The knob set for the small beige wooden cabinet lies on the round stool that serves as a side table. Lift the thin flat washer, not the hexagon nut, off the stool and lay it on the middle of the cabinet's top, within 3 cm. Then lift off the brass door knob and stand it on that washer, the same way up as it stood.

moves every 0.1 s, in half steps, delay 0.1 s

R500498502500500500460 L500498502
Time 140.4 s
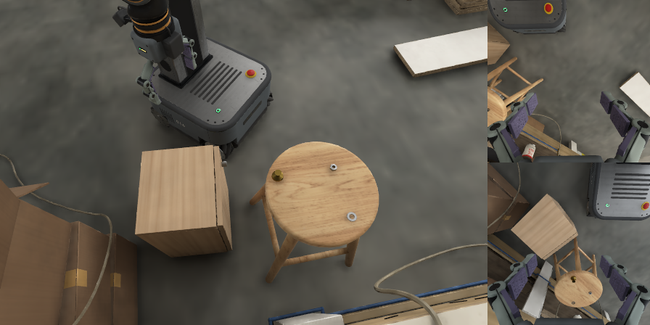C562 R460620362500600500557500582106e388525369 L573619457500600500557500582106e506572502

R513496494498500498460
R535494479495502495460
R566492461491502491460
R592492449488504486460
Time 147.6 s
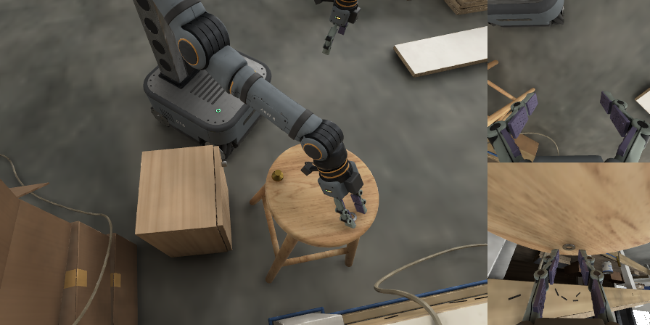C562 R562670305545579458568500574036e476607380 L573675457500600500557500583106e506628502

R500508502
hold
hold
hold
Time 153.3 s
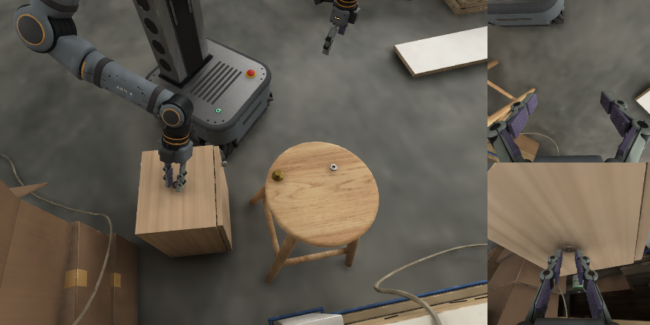C562 R446687333480588458591500458023e391604390 L573675456500600500557500583106e506628502

hold
hold
hold
R500500500
R500496500500500500505
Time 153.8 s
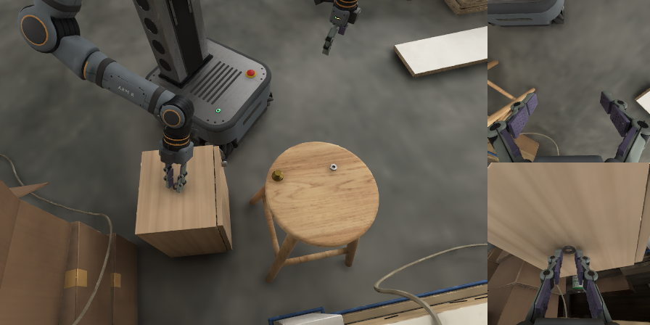C562 R446688333480588457591500458023e391604391 L573675457500600500557500582106e506628502

hold
R498494500
R498496500
R500490500500500500519
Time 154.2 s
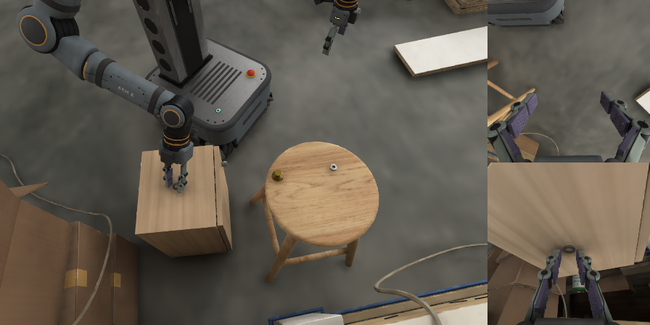C562 R446688333480588457591500458028e391604390 L573675456500600500557500583106e506628502

R502476500500498500500
R510458499500494498500
R538440500500484498500
R571430500500474500500
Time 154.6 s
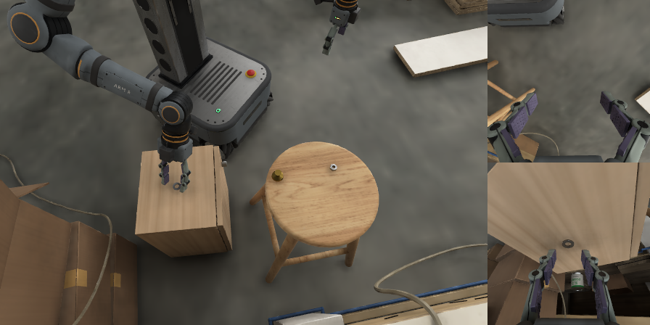C562 R447683333482588457592500460047e389601387 L573675457500600500557500583106e506628502

R601434499500466500500
R617446499500464500500
R627458500500464500500
R631464501500464500500
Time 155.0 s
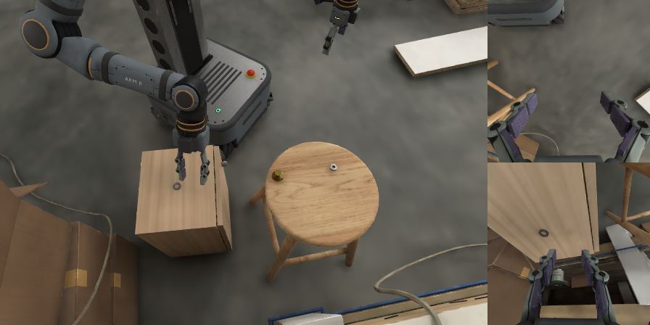C562 R465673333491589455598500479047e394604386 L573675456500600500557500582106e506628502

R631468501498464500500
R629468501498462500500
R629468501498462500500
R629468501500462500500
